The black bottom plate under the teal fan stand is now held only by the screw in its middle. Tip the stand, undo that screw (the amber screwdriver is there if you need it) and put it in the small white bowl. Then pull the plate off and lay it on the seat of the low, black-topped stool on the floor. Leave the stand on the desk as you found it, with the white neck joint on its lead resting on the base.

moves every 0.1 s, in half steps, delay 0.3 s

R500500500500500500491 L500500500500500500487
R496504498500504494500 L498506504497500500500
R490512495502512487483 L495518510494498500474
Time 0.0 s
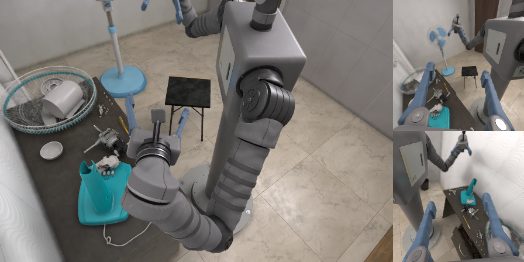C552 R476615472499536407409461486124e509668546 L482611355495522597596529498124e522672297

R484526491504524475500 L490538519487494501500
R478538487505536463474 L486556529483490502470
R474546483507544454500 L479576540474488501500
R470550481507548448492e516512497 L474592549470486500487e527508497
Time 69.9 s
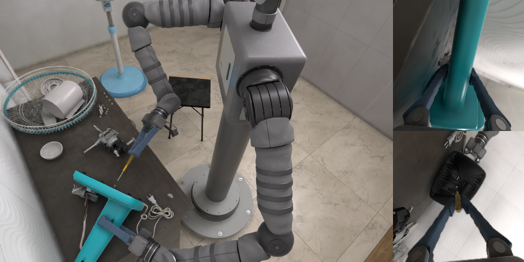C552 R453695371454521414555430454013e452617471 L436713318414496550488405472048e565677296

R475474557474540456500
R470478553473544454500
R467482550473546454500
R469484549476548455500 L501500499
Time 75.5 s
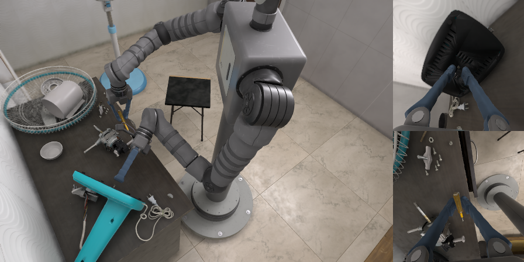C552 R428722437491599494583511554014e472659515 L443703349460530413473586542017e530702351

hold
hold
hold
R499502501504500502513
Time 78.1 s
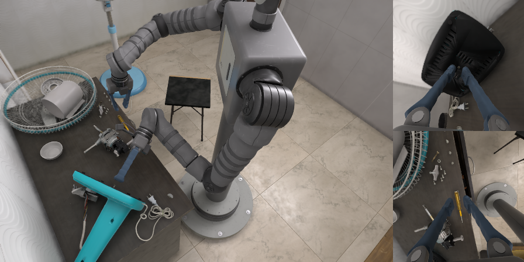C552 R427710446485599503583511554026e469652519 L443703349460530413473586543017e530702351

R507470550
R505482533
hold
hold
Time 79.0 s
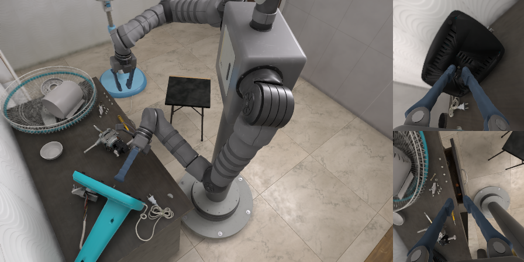C552 R430698463485599503583511554026e476643536 L443703349460530413473586542017e530702351

L490506485
L492504485
L492504485
L494504487
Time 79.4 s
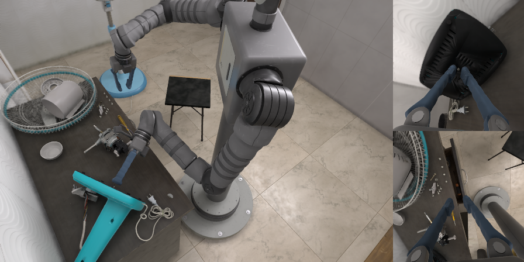C552 R430699463485599503583511554026e476643536 L441704346460530413473586542013e529701349

hold
hold
L499502499
L499502499500500500486
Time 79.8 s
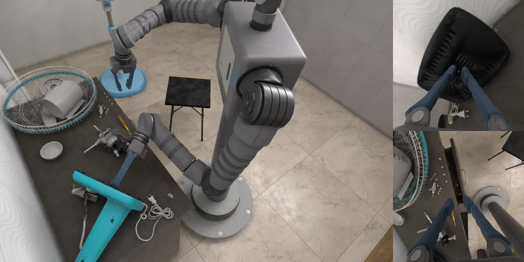C552 R430699463485599503583511554026e476643536 L440705344460530413473586542013e528701347

hold
hold
hold
hold
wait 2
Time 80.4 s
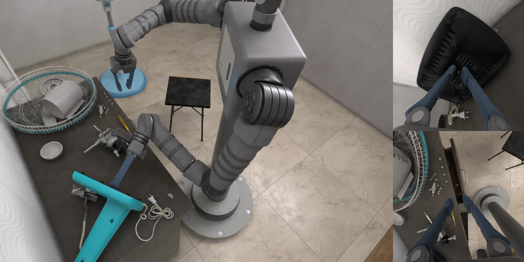C552 R430699463485599503583511554026e476643536 L440705343460530413473586542009e528701347

hold
hold
L500500497
hold
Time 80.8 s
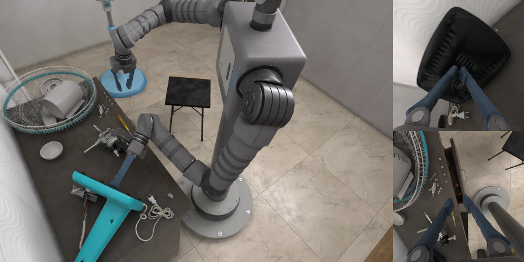C552 R430699463485599503583511554026e476643536 L440705343460530413473586542005e528701347

hold
hold
L499500499510492520500
L500500500520484544500
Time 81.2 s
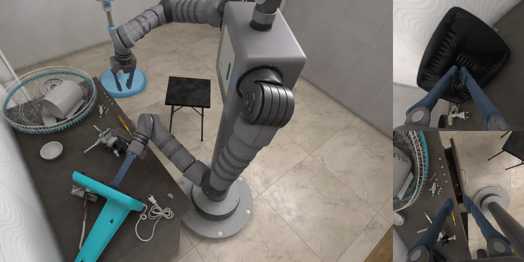C552 R430699463485599503583511554026e476643536 L440705343460530413473586542005e528701346

L500500500534476571500
L500500500541470589500
L500500500547466598500
L500500500546464601500e522508537
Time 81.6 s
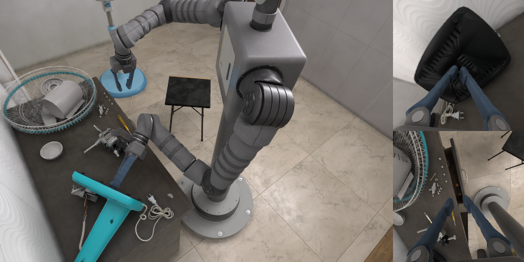C552 R430699463485599503583511554026e476643536 L440705343460530413457577546005e529701348

L501502501548464602500
L501502501548464602500
L500502503548466602500
L500502503548466602500
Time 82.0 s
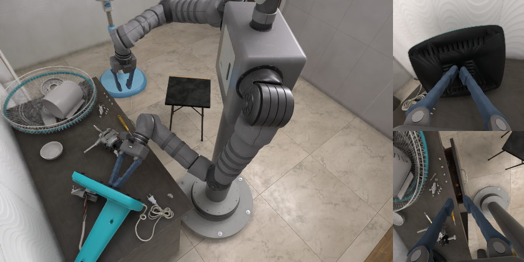C552 R430699463485599503583511554026e476643536 L440705343460530413415524547005e533703354

L499502501549466603500
L501502501549464603500e522502542
L501502501549464603500
L501500501548466602500
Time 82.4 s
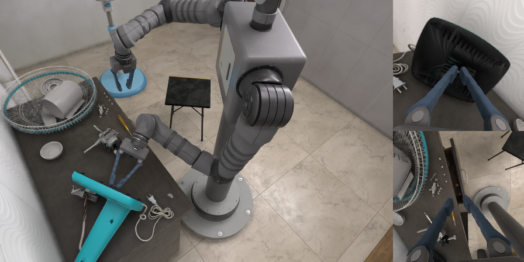C552 R430699463485599503583511554026e476643536 L440705343460529413414456525005e537704362

L499500501548466602500
L499500501548466599500
L501500501543470588500e514496533
L501500501534476571500e505500506
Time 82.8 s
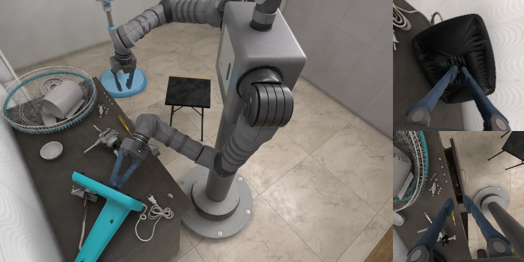C552 R430699463485599503583511554026e476643536 L440705343460529413457411490005e541704369

L501500499520486544500e501502492
Le498502491
L500500500502498506500
hold
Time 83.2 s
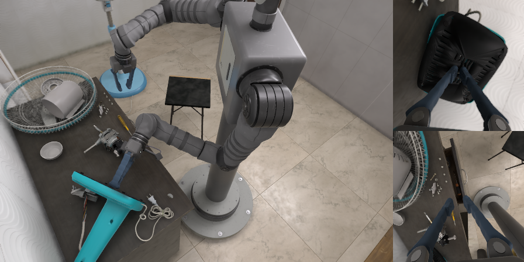C552 R430699463485599503583511554026e476643536 L440705343460530413509407464005e543703376

hold
hold
L501498501511492522500
L501498501523484547500e500500503
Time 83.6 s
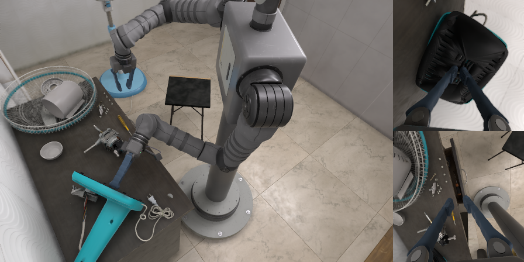C552 R430699463485599503583511554026e476643536 L440705343460530413515409462005e543704375

L503496503535474576500e499500499
L501496501544466595500e498500494
L500496503548462605500e499500501
L501496504550462608500e499500499
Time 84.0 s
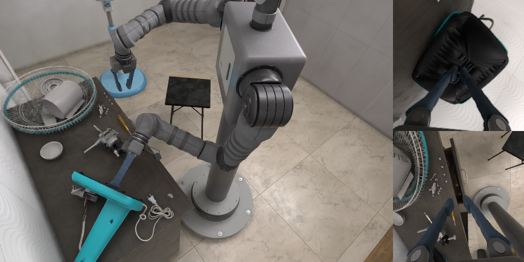C552 R430699463485599503583511554026e476643536 L440705344460530414532416456005e544703376

L501496504548464605500e500500500
L501496504545466599500e501500501
L501498504540470585500e502500506
L503498503531476568500e500500497
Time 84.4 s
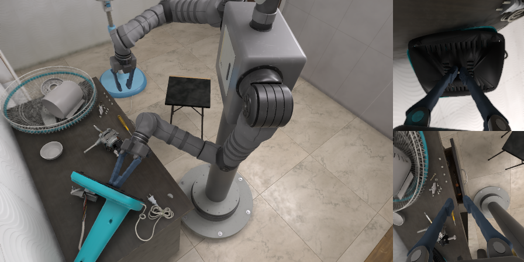C552 R430699463485599503583511554026e476643536 L440704344460530413582469452005e543703375

L501498501519486542500e500502494
Le500502494
hold
hold
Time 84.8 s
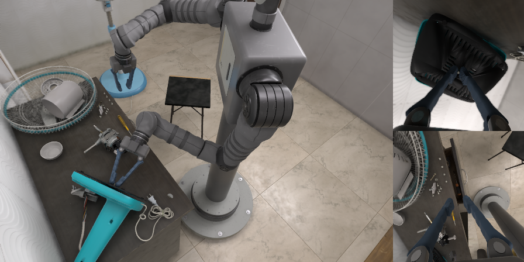C552 R430699463485599503583511554026e476643536 L440703345460530413591523466005e543703376

hold
R502496487500498500503 L502500506496500498500
R503492473500496500504 L505500512492502497500
R506488447499492499500 L509500516489502494500
R509484425499490499507 L510500518486502494500
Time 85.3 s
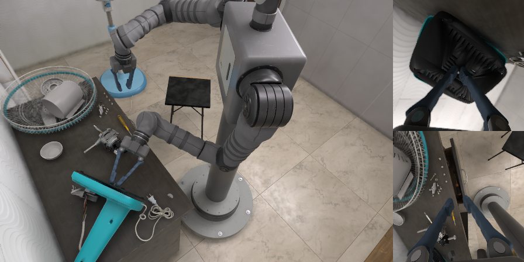C552 R430699463485599503583511554026e476643536 L440703345460530413591528468005e543703375

R511478404499486499500e455498431 L509500519485502492500
R512474390497484497500e450496419 L509500519485504492500
R514472383497482497500e450494411 L509500519485504492500
R514472380497482497504 L509500519486504494500
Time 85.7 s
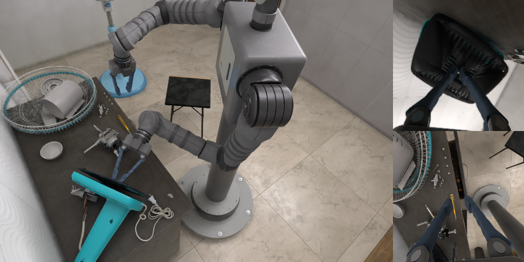C552 R431697455486599502581510557033e472642530 L441703347460526412591523465005e544704375

R514470378496480498500 L509500519486502494500
R514470378496480498500 L509500519486502494500
R516470379496482498500e468488398 L507500517486502494500
R516472379496482498504e474490395 L506500516488502495500
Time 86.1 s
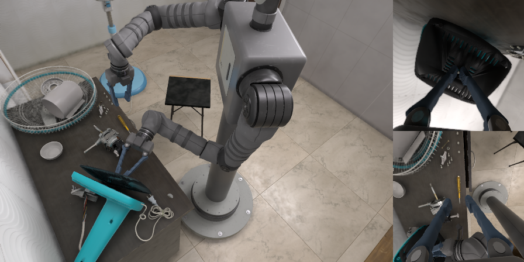C552 R433691432488599499574510566037e463641515 L443703351459519411591515461005e545704375

R516472379496482498500e479490393 L504500510492502497500
R514472378496482498500e485486390
R514470378496482498500e491486390
R516470379496482498503e498486389
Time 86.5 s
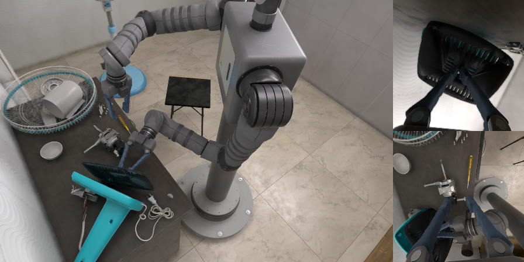C552 R436686411489599496566510574041e456638496 L445703354459513410591508459005e546704376

R516472379496482498500
R516472379497482500500
R516472379497482500500
R515472382496482498500
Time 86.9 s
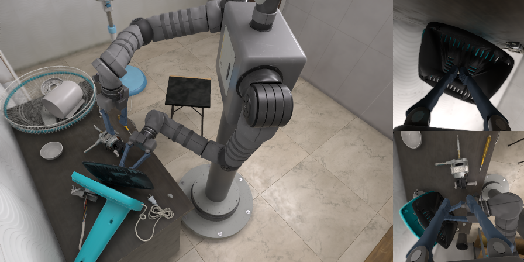C552 R439681389492599493557510581044e454635476 L445704354458512410591507459005e546704375

R513474392494482500500e529488397
R511478404494484500500
R510484427496488501500
R506488449
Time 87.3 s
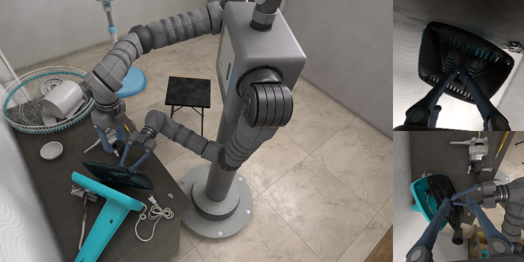C552 R441676367494599491548510587044e457631456 L445704354458512410591507459005e546704375

R503492473499496501500
hold
R499500499
hold
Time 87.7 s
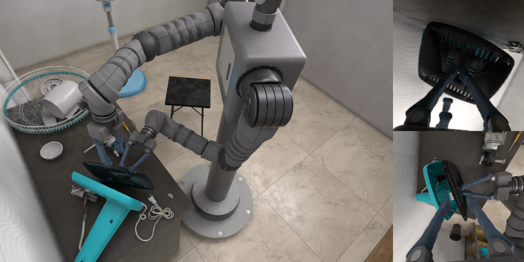C552 R443673355495599489542512590044e462629442 L445704354458512410591507459005e546704375

hold
R499504499501496499500
R499506499503490497500
R499512496506482498500
R499516496509478498500
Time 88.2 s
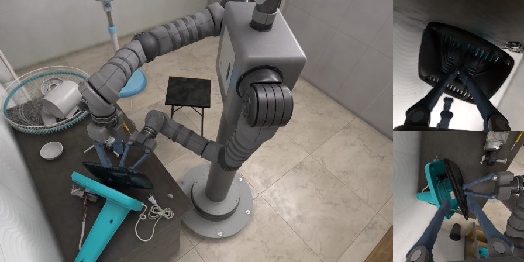C552 R443673354495599489541512590044e462628441 L445704354458512410591507459005e546704375

R500528494506482498500
R499538496
R499546496500496500500
R499546496
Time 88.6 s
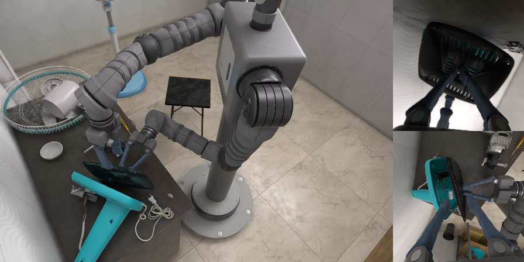C552 R443675353498600492531508595044e464629438 L445704354458512410591507459005e546704375

R500542497
R499534499
R500522500
hold
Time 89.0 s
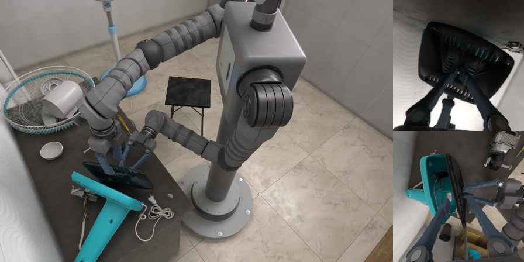C552 R443683352498600493529507596044e466633436 L445704354458512410591507459005e546704375

R500502500
R500500500500500500481
hold
hold
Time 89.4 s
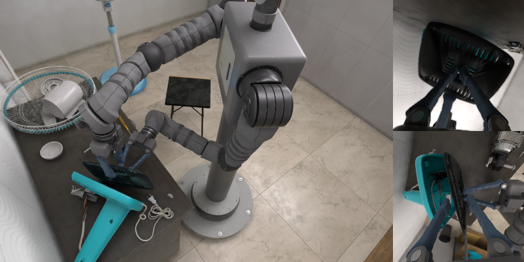C552 R443687352498600493529507596044e466635436 L445704354458512410591507459005e546704375

hold
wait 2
R500500500500500500475
hold
hold
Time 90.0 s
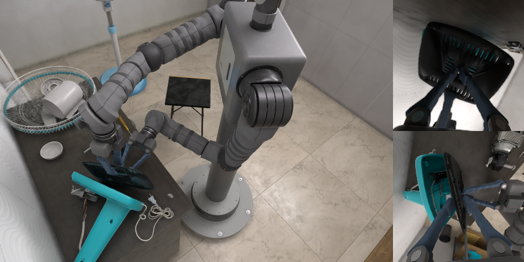C552 R443687352498600493529507596025e466635436 L445704354458512410591507459005e546704375

hold
hold
hold
hold
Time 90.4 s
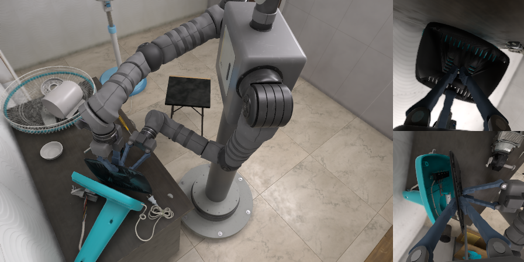C552 R443687352498600493529507596002e466636436 L445704354458512410591507459005e546704375

hold
Le494502490
Le487502477
Le482502468
L501500501
L504500507
R500498500 L505498512
